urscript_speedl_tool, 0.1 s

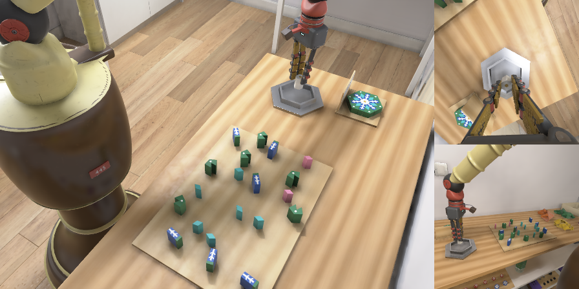R 263 682 921, 1 100 0, -50 0 86, 24. Camera 773, 0 74 68, 100 -1 0

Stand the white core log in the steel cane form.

speedl(in_tool([0.006, -0.013, 0.020, 0.00, 0.00, 0.00]), a=5)
rq_move(255)
